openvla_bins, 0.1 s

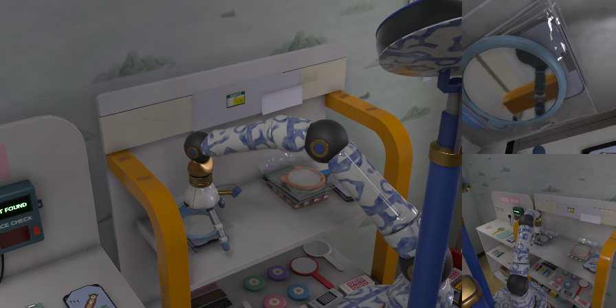R -72 202 1584, 2 88 48, -44 44 -78, 142, tips 0 -108 127, 95 55 129, -96 55 129. Base. Camera 950, -2 -88 -47

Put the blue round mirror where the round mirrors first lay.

128 128 128 128 128 128 255 128 131 130 125 126 129 131 126 130 128 128 128
